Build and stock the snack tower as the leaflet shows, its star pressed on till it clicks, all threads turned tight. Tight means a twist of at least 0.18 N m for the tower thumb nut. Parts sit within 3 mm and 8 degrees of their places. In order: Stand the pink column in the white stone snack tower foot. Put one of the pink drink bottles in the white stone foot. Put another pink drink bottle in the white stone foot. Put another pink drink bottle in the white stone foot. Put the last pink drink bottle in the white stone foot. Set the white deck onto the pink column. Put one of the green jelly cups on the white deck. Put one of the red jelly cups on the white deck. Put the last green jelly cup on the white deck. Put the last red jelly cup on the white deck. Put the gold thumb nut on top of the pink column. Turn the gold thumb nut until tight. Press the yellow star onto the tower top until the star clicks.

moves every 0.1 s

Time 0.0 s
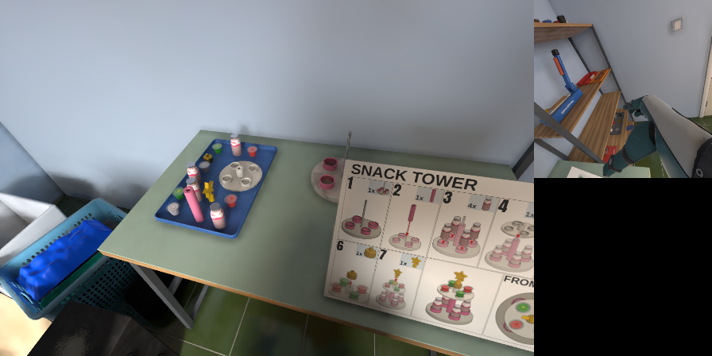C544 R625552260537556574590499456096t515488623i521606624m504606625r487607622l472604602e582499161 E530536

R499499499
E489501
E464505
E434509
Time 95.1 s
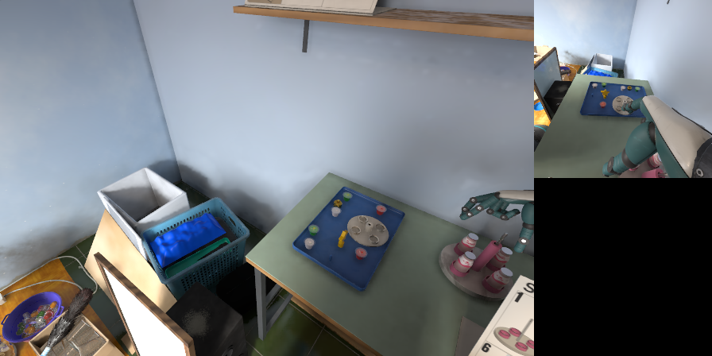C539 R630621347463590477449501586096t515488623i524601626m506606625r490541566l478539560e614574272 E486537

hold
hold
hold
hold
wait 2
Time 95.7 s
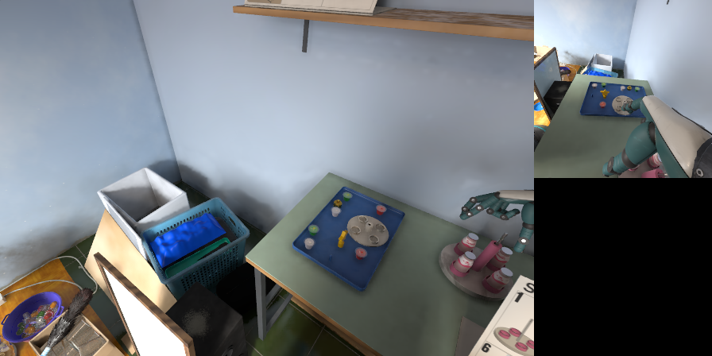C539 R630621347463590477449501586096t515488623i524602626m506606625r490541566l478539560e613574272 E486537

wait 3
E495505
E483517
E474526
E476523
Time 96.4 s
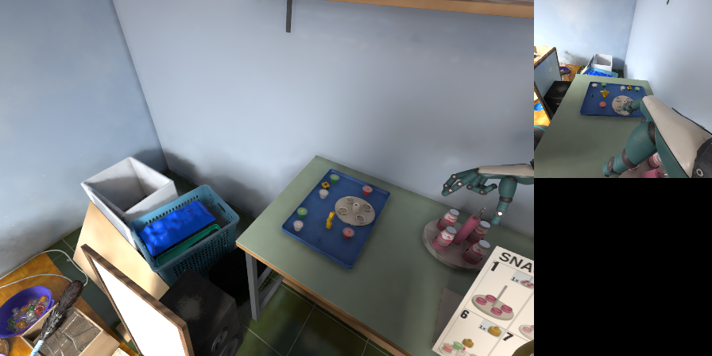C543 R621620356465590475443501582096t515488623i524602626m506606625r490541566l478539560e610573280 E482541

hold
hold
hold
hold
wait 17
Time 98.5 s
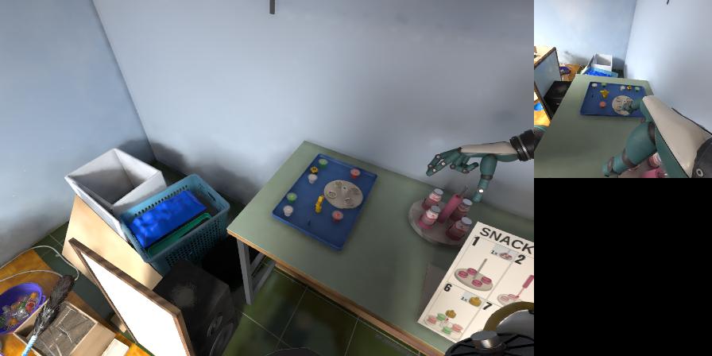C545 R616619361466590474440501580096t515488623i524602625m506606625r490541566l478539560e608572284 E480543

R496492499500505500500t500516502i500493500m500490500
R496488506499510501500t500518502i500490500m500488500
R491495515499513502500t500516501m500488500
R484507522499516503500t500512500i500491499m500488500
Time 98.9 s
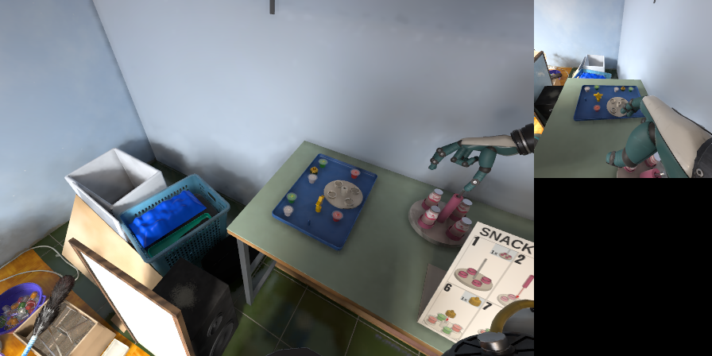C545 R615616366461589477450501587075t516504625i524593626m506595625r490541566l478539560e606573287 E480543

R479516524499518503500t499512500i500489500m500488500
R478521522500519503500t499514500i500489500m500488500
R478524520500519503500t500505500i500488500m500488500
R479525518500519503500t500503500i500490500m500489500
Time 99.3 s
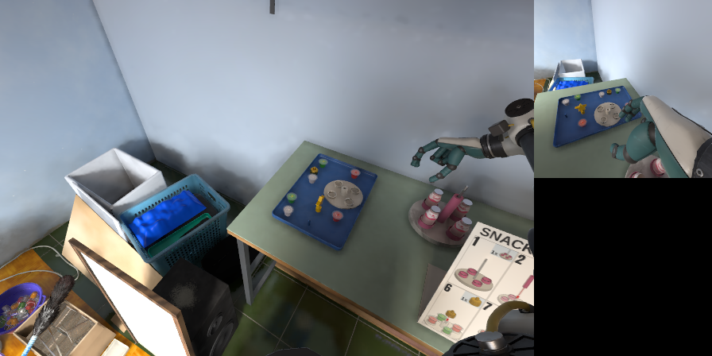C545 R607625379452586486474501597048t515517625i524580626m506581625r490541566l478539560e604580288 E480543

R478527517500519503500t500502500i500495500m500495500
R478528517501519503500i500497500m500497500
R477529516501519503500t500499500
R477530515501519503500t501503499i500496499m500497499r500500499l501500499
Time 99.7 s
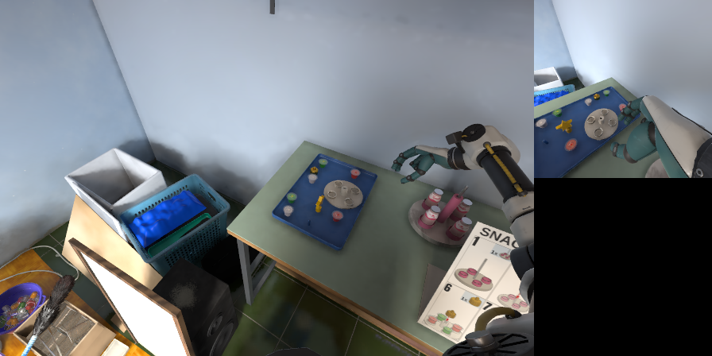C545 R598637388445584500501501600040t515519625i524574626m506574625r490541566l478539560e601589285 E480543

R477531514501519503500t501500500i500499500m501500500r500499500l501500500
R477531514501519503500t500506500i500498500m500498500r500500499
R476531514502519503500t500501500i500501500m500501500r500500501
R476532513502519503500i500501500
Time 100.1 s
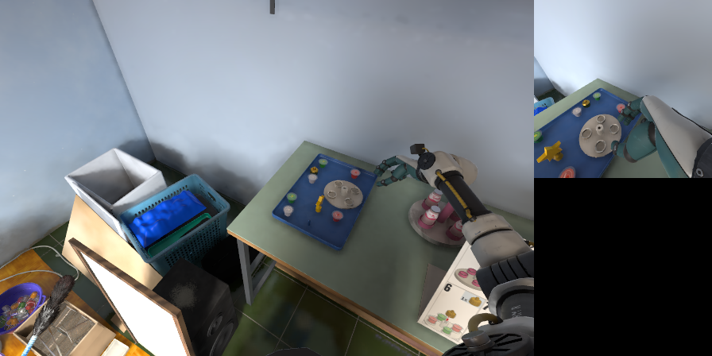C545 R589650397443581516527501596035t515522624i524572625m506573625r490540566l479539559e594602284 E480543

R476532512502519503500m500501500
R476531511502518503500t500499500
R478528509502516503500
R482522507501513502500
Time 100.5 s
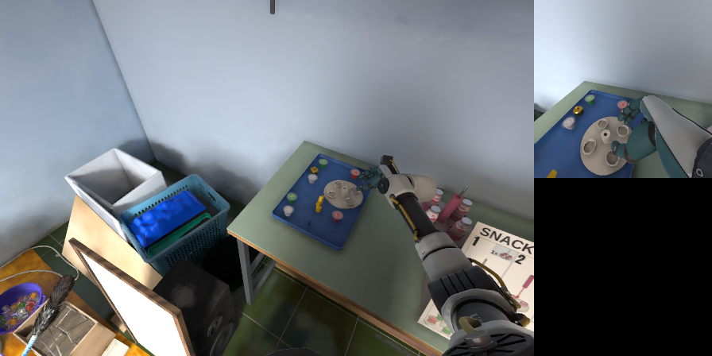C545 R580663403445577532550500586038t515521624i524573625m506574625r490540566l479539560e580614285 E480543

R489512502
R495504499501503500500
R499500497
hold
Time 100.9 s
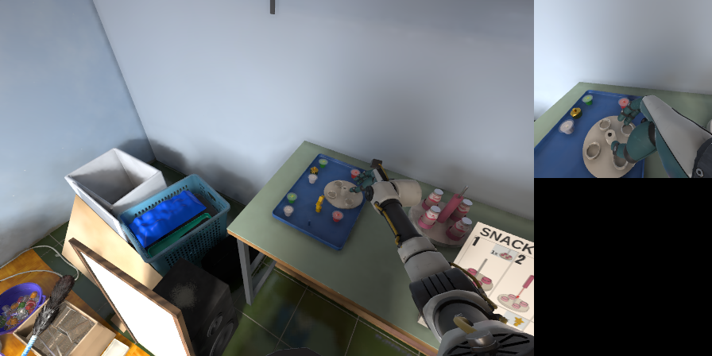C545 R577667405446576536556500583038t515521624i524573625m506574625r490540566l479539560e575617286 E480543

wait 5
R500499497
hold
hold
hold
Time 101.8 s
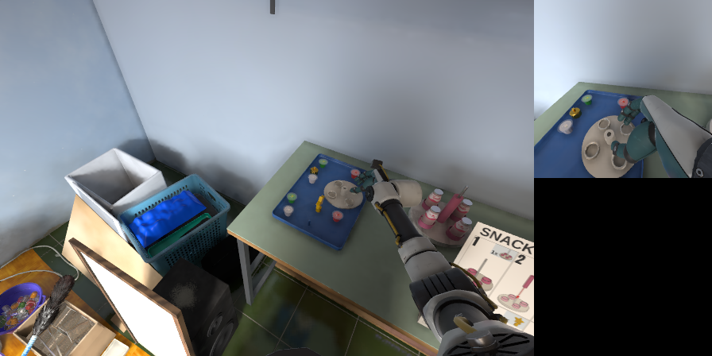C545 R578667405447576536556500583038t515521624i524573625m506574625r490540566l479539560e575617286 E480543

R494509501
R488520504
R483523506
R484518506
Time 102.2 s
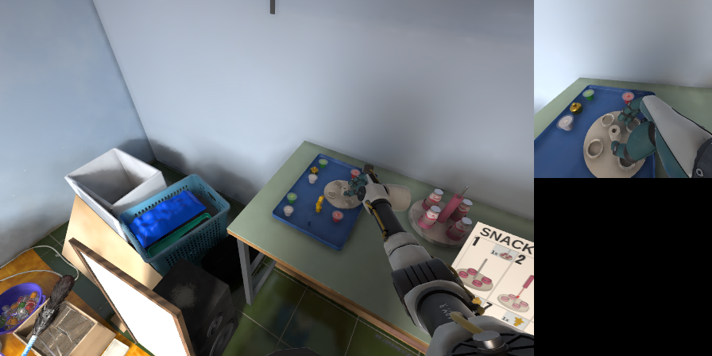C545 R573675408446576536556500583038t515521624i524573625m506574625r490540566l479539560e568617291 E480543

R490509502
hold
hold
R498497495
Rt500505500i500495500m500496500
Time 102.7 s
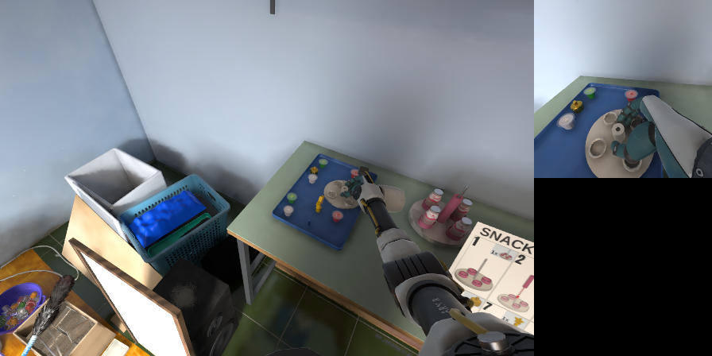C545 R572677409447576536556500583038t515521624i524573625m506574625r490540566l479539560e565616294 E480543

hold
Ri500495500m500496500
Rt500504500i500495500m500496500
Rt500503500i500495500m500496500
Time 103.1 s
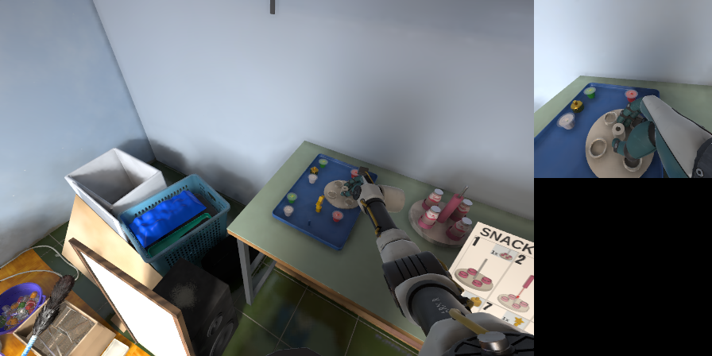C545 R572677409447576536556500583028t515526624i524567625m506569625r490540566l479539560e564616294 E480543

Rt500503500i500495500m500496500
Rt500504500i500495500m500496500
Rt500504500i500499500m500496500
Rt500499500m500496500
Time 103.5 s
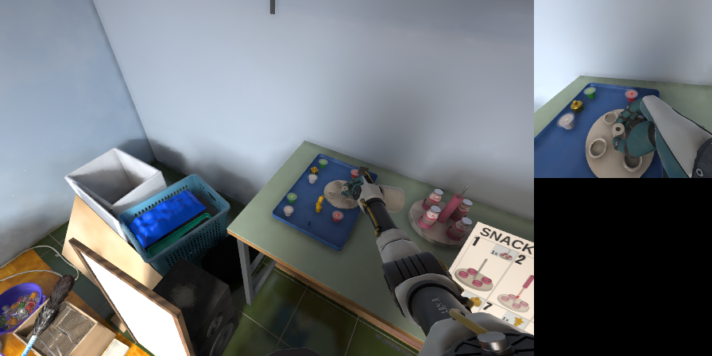C545 R572677409447576536556500583020t515529625i524564626m506564625r490540566l479539560e564616294 E480543

Rm500495500
Rt500501500i500498500m501500500
Rt500508499i499495499m500498499r500500499l500500499
Rt501514497i499493498m500496498r500500497l500500498
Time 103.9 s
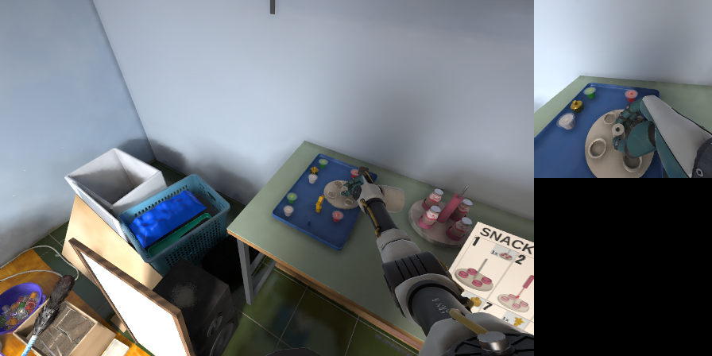C545 R572677409447576536556500583019t515529625i524563626m506562625r490540566l479539559e565616294 E480543

Rl501500497
R498495496i499493498m500494498r500500497
R499484496500503500500t501512497r500500497l501501497
R501472495500508500500i499492498r500500497
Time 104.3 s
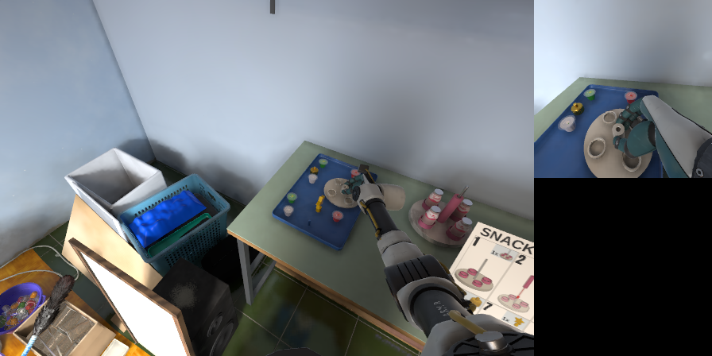C545 R572674409448576538559500581017t515530625i524563626m507561625r490540562l479539556e565617292 E480543

R507463492500513499500t502513496r500500497l500500498
R513460490500516500500t502515496r500500497l500500498
R518461488500518500500t502517495i499491497m499494497l500500498
R521464487501519500500r500501497l500501498
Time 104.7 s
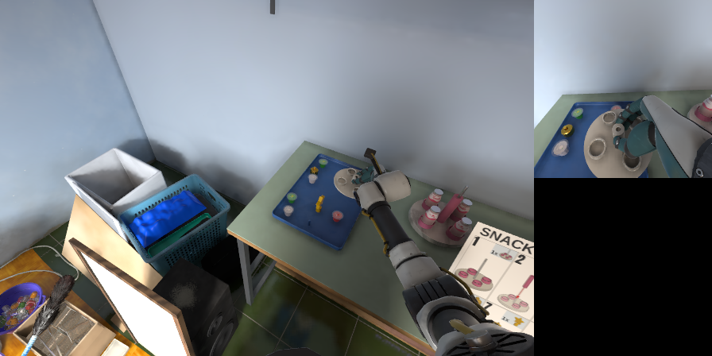C545 R579658406459577549577500564016t514530624i524562626m506561625r490540559l479540553e572620284 E480543

R524467486501519500500l500501498
R526469485500518501500t503516495i498491497
R528471484500518501500
R529472483500518500500r499501499l500501499
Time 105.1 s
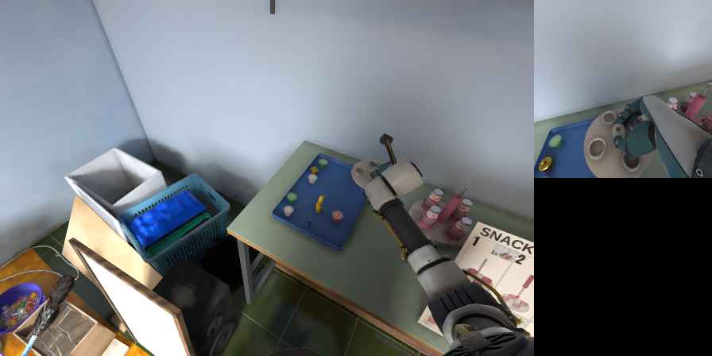C545 R591645400473576559591500541016t515530624i524562626m506561625r490541557l479540552e581617279 E480543

R530474483500518500500
R531474483499519500500
R532476483499519500500t503516495m500494498r500502499
R532478483500518500500
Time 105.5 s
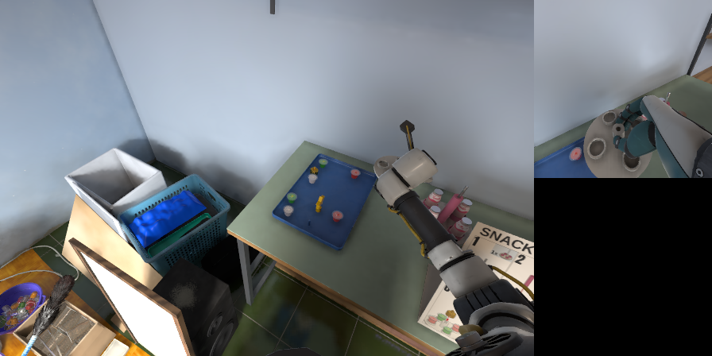C545 R605635394490577564599500515016t515530624i524563626m506561625r490543556l478541551e589612278 E480543

R533479482500518500500
R534479481500519500500
R535481481500519500500
R536483481500519500500
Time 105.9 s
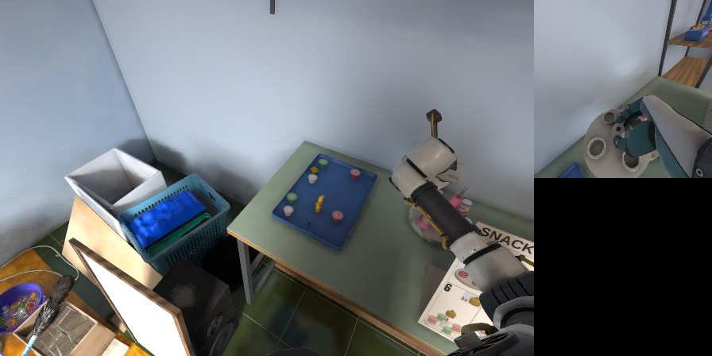C545 R620627387508576564599500488016t515531624i524563626m506561625r490543556l478541551e596604278 E480543

R536486481499518500500
R537489480500519500500
R537495479500519500500
R536501480500518500500
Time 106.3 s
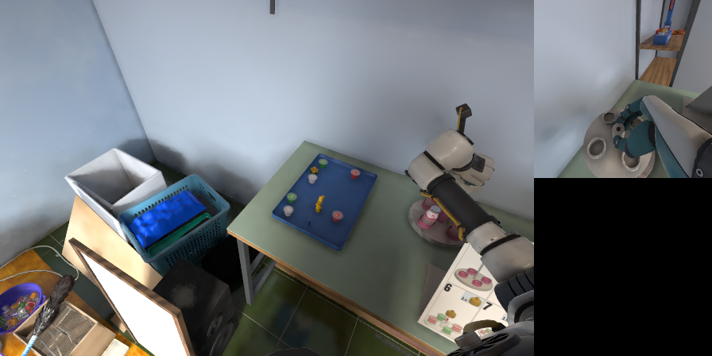C545 R637625380524577559592500462016t515531624i524563626m506561625r490543556l478541551e599599279 E480543

R530507483500516500500
R522510486500513500500
R511507490500508499500
R503502494
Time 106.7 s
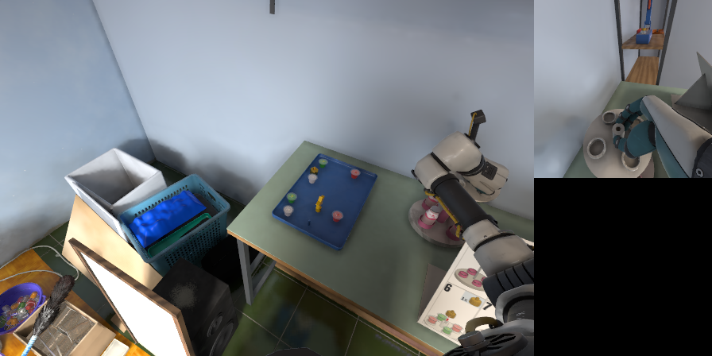C545 R645628376533577555585500448016t515531624i524563626m506561625r490543556l478541551e597600281 E480543

hold
hold
hold
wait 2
R499501496497501502500
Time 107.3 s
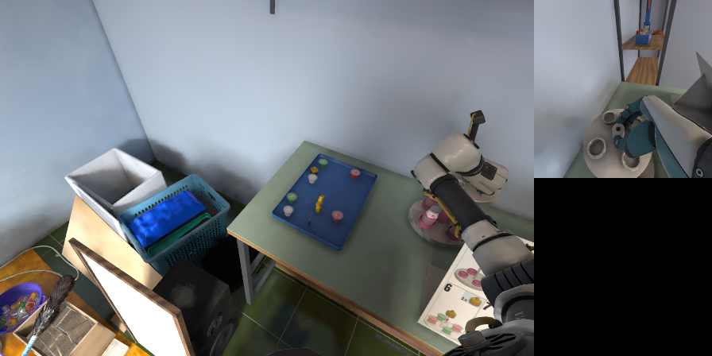C545 R645628376534577554585499448016t515531624i524563626m506561625r490543556l478541551e596601282 E480543

R498503496494501504500
R498505497494501503500
R499506497496501502500
R499509496498500501500
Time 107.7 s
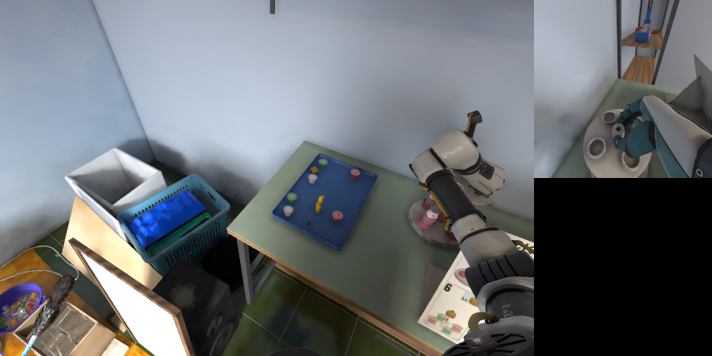C545 R645632376531583547585499447016t515531624i524563626m506561625r490543556l478541551e593602286 E480543

R499512496
R499516496
R499518497
R499518497
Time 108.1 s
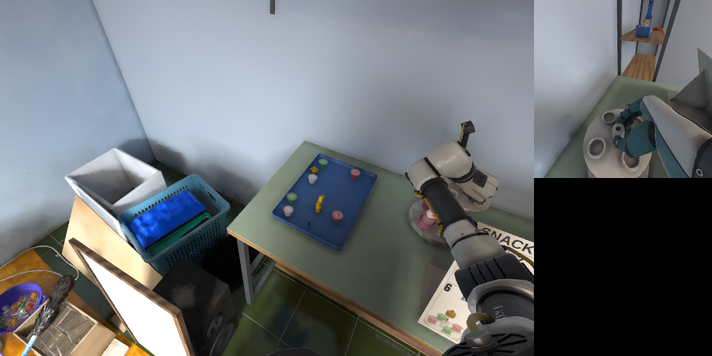C545 R645639376530583547585499447016t515530624i524563626m506561625r490543556l478541551e590605286 E480543

R499515496t503516495i498489497m500495498
R499509496
hold
hold
Rt503512496i499492497m500496498
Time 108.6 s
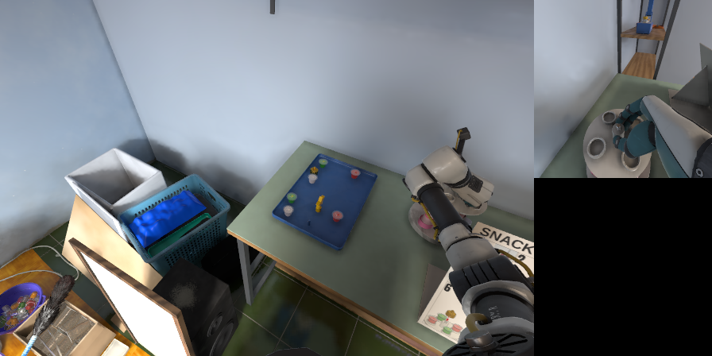C545 R645643376531583547585499447016t515531624i524563626m506561625r490543556l478541551e588606286 E480543

Rt501504499i499497499m500499499
Rt500499500i500501500m500501500
Rt500497500i500503500m500504500
Rt500495500i500505500m500506500
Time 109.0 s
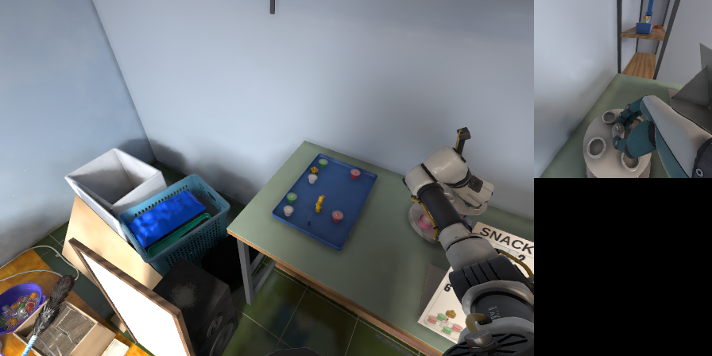C545 R645643376530583547585499447020t515528624i524564626m506562625r490543556l478541551e588606286 E480543

Rt500489499i500512499m500512500r500498503l500500503
Rt500492500i500509500r500499503l500499503
Rt500496500i500505500m500506501r500498507l501498506
Rr500499503l500499504
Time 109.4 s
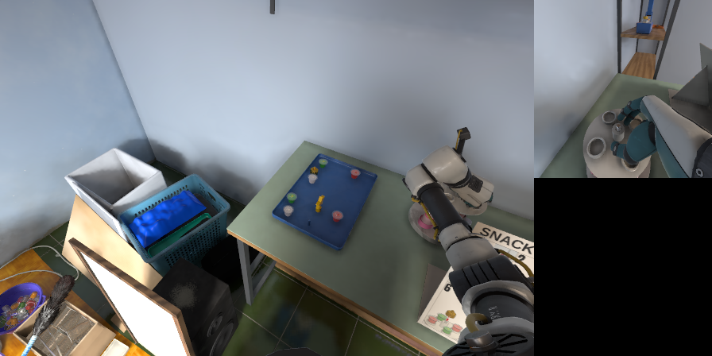C545 R645643376530583547585499447039t515519624i524574626m506573625r490542559l478540554e588606286 E480543

Rr500500502l500500503
Rr500500502l500500502
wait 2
Rr500500502l501500501
R499497496
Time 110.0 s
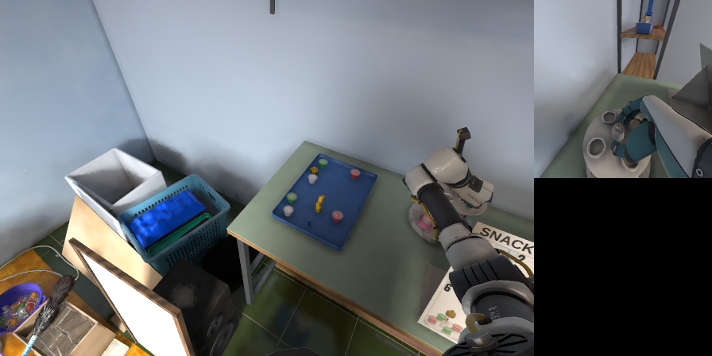C545 R645643376530583547585499447038t515520624i524574626m506573626r490541564l478540558e588606286 E480543

R497491492
R494485489r500499501l500499501
R495486490
R497491493r500499501
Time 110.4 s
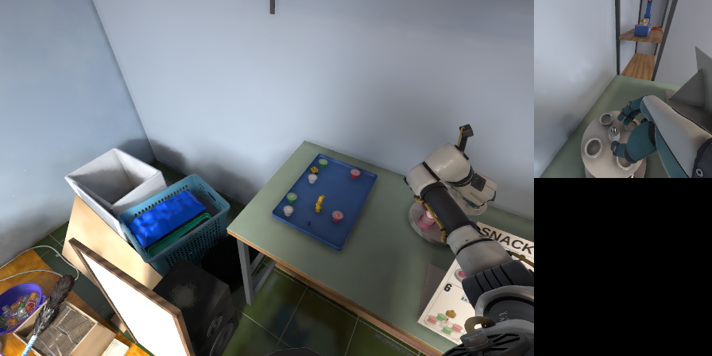C545 R643639374531582547585499447038t515520624i524574626m506573626r490540565l479539559e592605283 E480543

R497493494
R497494494
R498495494
hold
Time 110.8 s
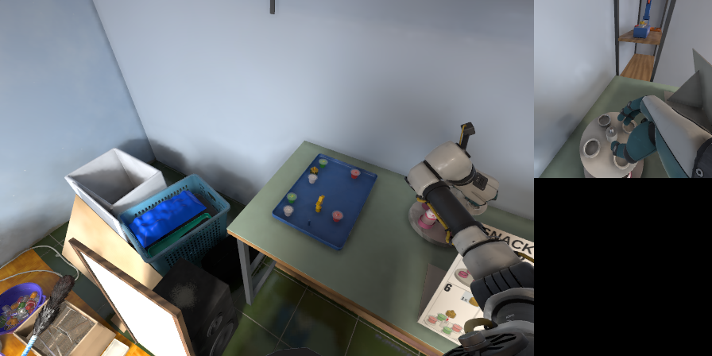C545 R642637373531583547585499447038t515520624i524574626m506573626r490540566l478539560e594604281 E480543

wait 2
Rt500499500i500501500m500499499
Rt499492501i498509501m499491495
Rt500481501i496521501m499475477
Rt500473499i494526499m499474462
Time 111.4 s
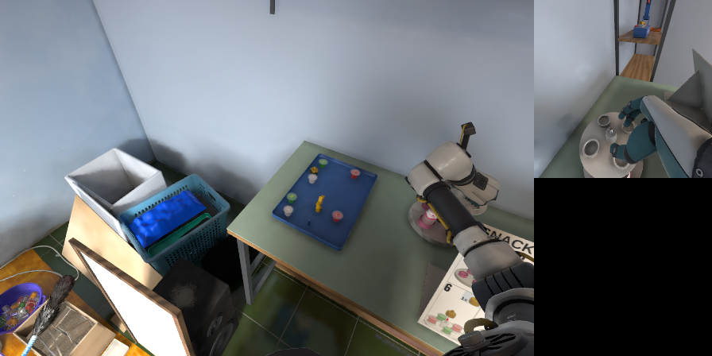C545 R642637373531583547585499447045t515513625i522583627m507562619r490540566l478539560e594604281 E480543

Rt500475498i494523497m499481458
Rm500493471
Ri496506498m501497489
Rm501500495
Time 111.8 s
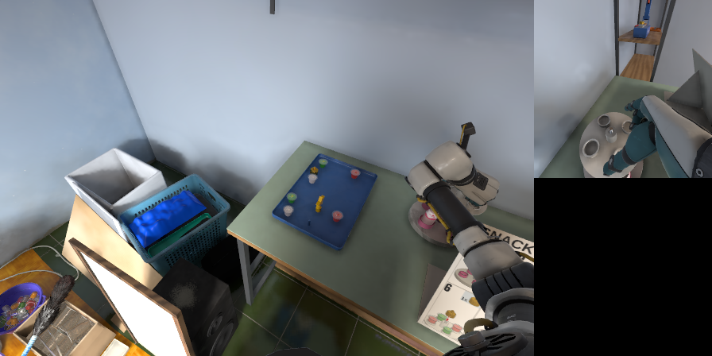C545 R642637373531583547585499447071t515488623i516606624m506543577r490540566l478539560e594604281 E480543

Ri499500500
R493496496500498500500t500511502i499488502
R482492495499495500500
R470492495499492501500t500514501i500488501
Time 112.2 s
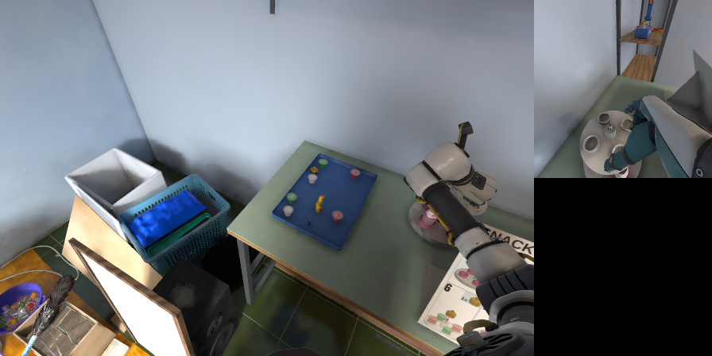C545 R639636372529583548587498450059t515496625i515596626m506544574r490540566l478539560e596603280 E480543

R458497499499488501500t500510500i500489500
R450502503498486501500t500508499i500490499
R448506506498486501500t500509500i500489500
R448508507498486501500t500510500i500495500
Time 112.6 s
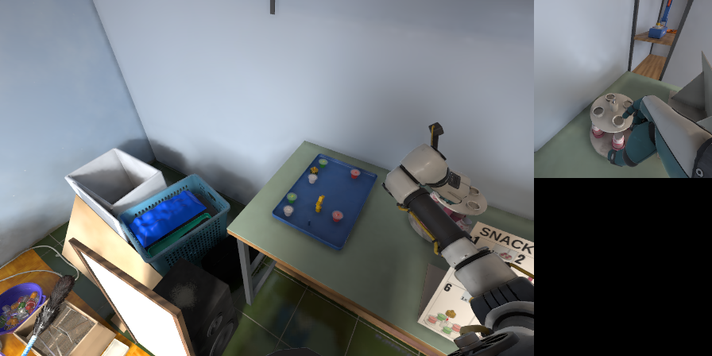C545 R619637374519585550594499467041t515507624i515584625m506544574r490540566l478539560e592609277 E480543

R448510508498485501500t500509500i500494500
R448511508498485501500t500502500i500496500
R449511509498485501500t500502500
R449511509498486501500t500500499i500498500
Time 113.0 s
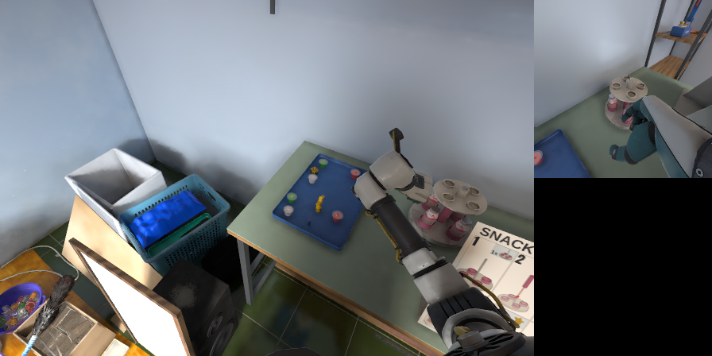C545 R597641378507587550599499488032t515514625i515578625m506544574r490540566l478539560e579620278 E480543

R449512509499486500500t501507499i501493499m500500498r500500499l500501499
R450513509499485500500t500502500i500497500m500500499r500501500l500501500
R450513510498485500500i500501500m500499500
R450513511498486500500m500500501r500500501
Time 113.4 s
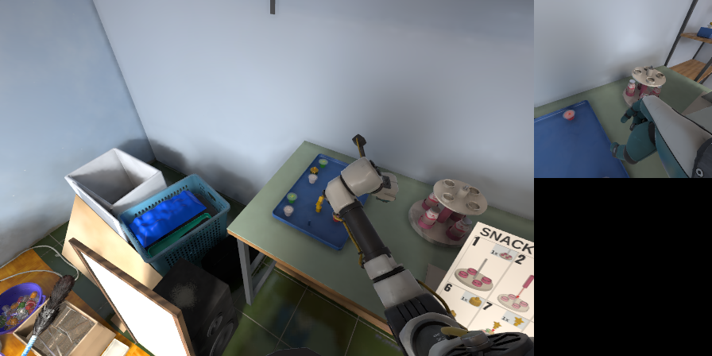C545 R576647382496588548600499509027t515517624i515574625m506544573r490541566l478539559e562627279 E480543

R449515511498486500500t500499500
R450515511498485500500
R450515511498485500500
R450516511499486500500
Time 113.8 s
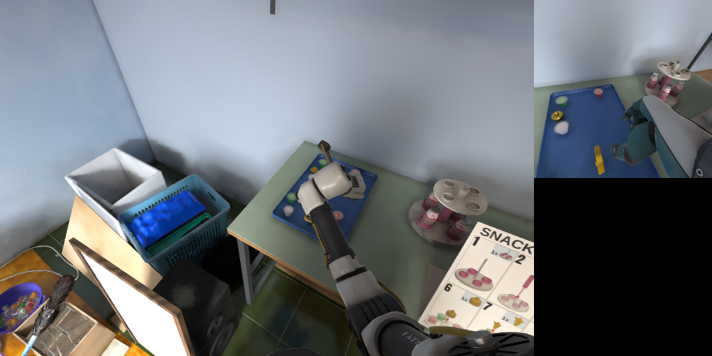C545 R554653388487590542595500530029t515517624i515577625m506544574r490540566l478540560e546630280 E480543

R451517511499486500500
R452518512498485499500
R453520513498485499500
R460521511499487500500
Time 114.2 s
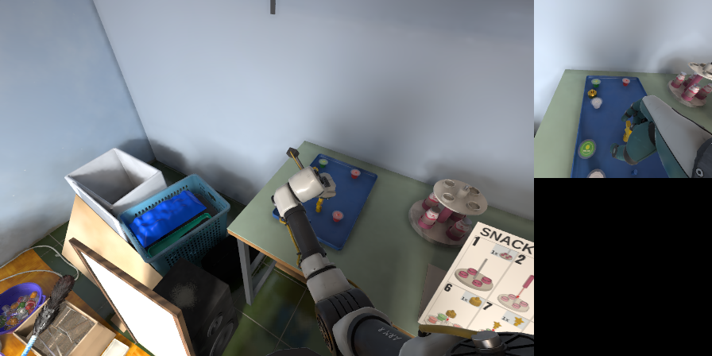C545 R533662393479591536587500550029t515516624i515577625m506544574r490540566l478540560e532629283 E480543

R470520509499490500500
R483514506500494500500
R493506502500497500500
hold
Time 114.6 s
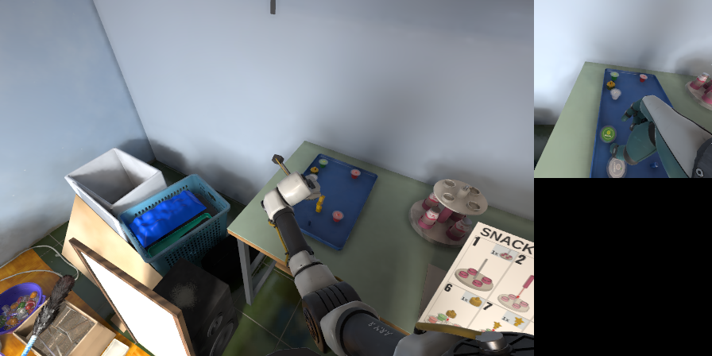C545 R525668396476591533581500558029t515516624i515577625m506544574r490540566l478540560e528628284 E480543

hold
hold
hold
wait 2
R497507501
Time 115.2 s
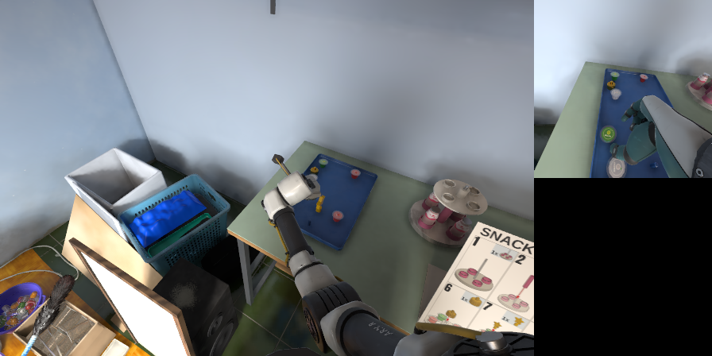C545 R525668396476591533581500559029t515516624i515577625m506544574r490540566l478540560e528628284 E480543

R495515504
R493520506
R494521506
R495518505
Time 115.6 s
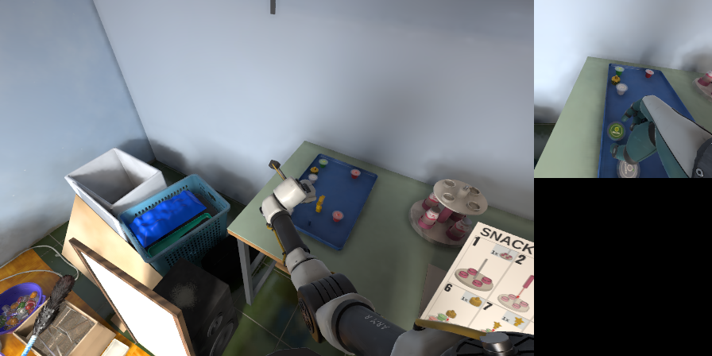C545 R522677399476591532581501559029t515516624i515577625m506544574r490540566l478540560e526626287 E480543

R496514503
R497507501
hold
hold
Rt500506500i500495500
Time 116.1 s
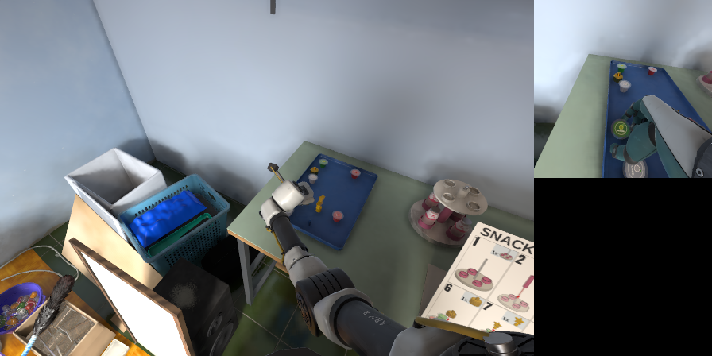C545 R521680400476591533581500559029t515516624i515577625m506544574r490540566l478540560e525624289 E480543

hold
hold
Rt500504500i500496500
Rt500504500i500496500
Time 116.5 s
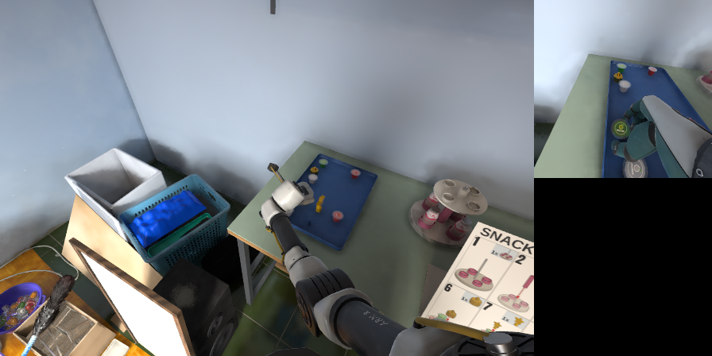C545 R521680400476591533581500559021t515522624i515572625m506544574r490540566l478540560e525624289 E480543

Rt500504500i500496500
Rt500504500i500496500
Rt500504500i500496500
Rt500505500i500496500
